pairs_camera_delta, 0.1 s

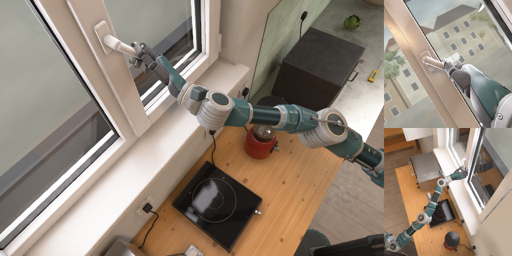R -151 -127 588, -99 9 11, -8 -99 10, 0, tips 66 93 82, 23 80 105, 5 84 111, -14 79 106, -32 69 91. Camera 1248, -5 -51 -86

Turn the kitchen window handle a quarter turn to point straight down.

position x=-19 y=+32 z=-11 rotation rx=-7.5 ry=-5.1 rz=-3.7 thumb thumb_x=-5 thumb_y=+1 thumb_z=+3 index index_x=+0 index_y=+0 index_z=+0 middle middle_x=-1 middle_y=-2 middle_z=-1 ring ring_x=+1 ring_y=-6 ring_z=+0
